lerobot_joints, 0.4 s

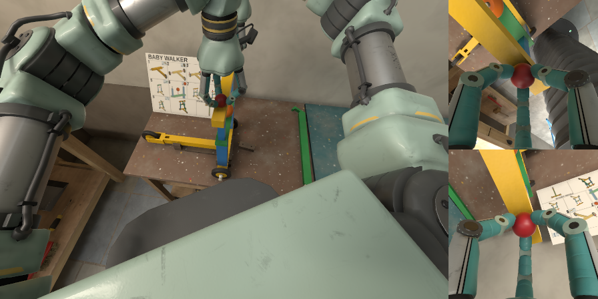R joints 100 34 -82 74 -135 134 161, 582 -247 444, 0 0 -100, 98 18 0, 25, tips 0 -20 146, 20 7 146, -15 13 146. L joints 94 -10 -69 85 148 -142 -157, 399 -141 444, 0 0 -100, -63 -77 0, 25, tips 0 19 146, 17 -12 146, -18 -11 146. Torso joints 482. Base. Camera 91 -28 742, 48 -19 -86, -37 -93 0
{"right_j1.pos": 99.9, "right_j2.pos": 34.2, "right_j3.pos": -81.6, "right_j4.pos": 74.1, "right_j5.pos": -135.5, "right_j6.pos": 133.6, "right_j7.pos": 161.1, "right_grip.pos": 18, "right_thumb_x.pos": 0.0, "right_thumb_y.pos": -19.8, "right_thumb_z.pos": 146.2, "right_index_x.pos": 20.1, "right_index_y.pos": 7.5, "right_index_z.pos": 145.9, "right_middle_x.pos": -15.2, "right_middle_y.pos": 13.0, "right_middle_z.pos": 145.8, "left_j1.pos": 94.2, "left_j2.pos": -10.2, "left_j3.pos": -69.1, "left_j4.pos": 85.3, "left_j5.pos": 148.1, "left_j6.pos": -142.4, "left_j7.pos": -156.8, "left_grip.pos": 17, "left_thumb_x.pos": 0.0, "left_thumb_y.pos": 19.5, "left_thumb_z.pos": 145.8, "left_index_x.pos": 16.7, "left_index_y.pos": -12.2, "left_index_z.pos": 146.3, "left_middle_x.pos": -18.0, "left_middle_y.pos": -10.7, "left_middle_z.pos": 146.2, "t1.pos": 482.4, "forward.pos": 0.0, "left.pos": 0.0, "turn_left.pos": 0.0}

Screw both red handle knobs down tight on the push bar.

{"right_j1.pos": 99.9, "right_j2.pos": 34.1, "right_j3.pos": -81.5, "right_j4.pos": 74.1, "right_j5.pos": -135.5, "right_j6.pos": 133.7, "right_j7.pos": 161.7, "right_grip.pos": 21, "right_thumb_x.pos": 0.0, "right_thumb_y.pos": -22.7, "right_thumb_z.pos": 146.5, "right_index_x.pos": 23.1, "right_index_y.pos": 8.9, "right_index_z.pos": 146.3, "right_middle_x.pos": -17.5, "right_middle_y.pos": 15.0, "right_middle_z.pos": 146.1, "left_j1.pos": 94.2, "left_j2.pos": -10.3, "left_j3.pos": -68.9, "left_j4.pos": 85.2, "left_j5.pos": 148.1, "left_j6.pos": -142.6, "left_j7.pos": -157.3, "left_grip.pos": 21, "left_thumb_x.pos": 0.0, "left_thumb_y.pos": 22.4, "left_thumb_z.pos": 146.2, "left_index_x.pos": 18.9, "left_index_y.pos": -13.7, "left_index_z.pos": 146.6, "left_middle_x.pos": -21.4, "left_middle_y.pos": -12.1, "left_middle_z.pos": 146.6, "t1.pos": 482.4, "forward.pos": 0.0, "left.pos": 0.2, "turn_left.pos": 0.0}
